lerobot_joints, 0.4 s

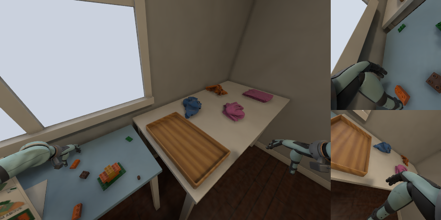R joints 3 144 -34 127 57 0 76, 379 -439 257, 0 0 -100, 100 0 0, 81, tips 13 -10 103, 18 89 104, 3 90 105. L joints 21 79 -30 92 72 -47 24, 494 493 94, 0 20 -98, -99 17 3, 68, tips 13 2 104, 17 -79 105, 3 -80 105. Torso joints 245. Base. Head -1 28. Camera 149 -1 648, 82 -1 -58, -1 -100 0
{"right_j1.pos": 2.8, "right_j2.pos": 143.7, "right_j3.pos": -34.3, "right_j4.pos": 126.8, "right_j5.pos": 56.8, "right_j6.pos": 0.1, "right_j7.pos": 75.5, "right_grip.pos": 100, "right_thumb_x.pos": 12.6, "right_thumb_y.pos": -10.3, "right_thumb_z.pos": 103.3, "right_index_x.pos": 17.8, "right_index_y.pos": 89.0, "right_index_z.pos": 104.3, "right_middle_x.pos": 3.4, "right_middle_y.pos": 89.6, "right_middle_z.pos": 105.3, "left_j1.pos": 21.3, "left_j2.pos": 78.9, "left_j3.pos": -30.3, "left_j4.pos": 92.4, "left_j5.pos": 72.1, "left_j6.pos": -47.0, "left_j7.pos": 23.8, "left_grip.pos": 85, "left_thumb_x.pos": 13.1, "left_thumb_y.pos": 1.5, "left_thumb_z.pos": 104.4, "left_index_x.pos": 17.4, "left_index_y.pos": -79.4, "left_index_z.pos": 105.4, "left_middle_x.pos": 3.1, "left_middle_y.pos": -79.5, "left_middle_z.pos": 105.1, "t1.pos": 245.5, "forward.pos": 0.0, "left.pos": 0.0, "turn_left.pos": 0.0, "pan.pos": -0.8, "tilt.pos": 28.1}

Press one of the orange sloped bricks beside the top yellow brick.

{"right_j1.pos": 2.9, "right_j2.pos": 143.7, "right_j3.pos": -34.4, "right_j4.pos": 126.8, "right_j5.pos": 56.7, "right_j6.pos": 0.1, "right_j7.pos": 75.5, "right_grip.pos": 100, "right_thumb_x.pos": 12.6, "right_thumb_y.pos": -10.3, "right_thumb_z.pos": 103.3, "right_index_x.pos": 17.8, "right_index_y.pos": 89.0, "right_index_z.pos": 104.3, "right_middle_x.pos": 3.4, "right_middle_y.pos": 89.6, "right_middle_z.pos": 105.3, "left_j1.pos": 20.4, "left_j2.pos": 70.9, "left_j3.pos": -30.0, "left_j4.pos": 86.4, "left_j5.pos": 54.9, "left_j6.pos": -48.3, "left_j7.pos": 36.4, "left_grip.pos": 84, "left_thumb_x.pos": 13.2, "left_thumb_y.pos": 1.4, "left_thumb_z.pos": 104.4, "left_index_x.pos": 17.4, "left_index_y.pos": -79.4, "left_index_z.pos": 105.5, "left_middle_x.pos": 3.1, "left_middle_y.pos": -79.7, "left_middle_z.pos": 105.1, "t1.pos": 245.4, "forward.pos": 0.0, "left.pos": 0.0, "turn_left.pos": 0.0, "pan.pos": -0.8, "tilt.pos": 28.1}
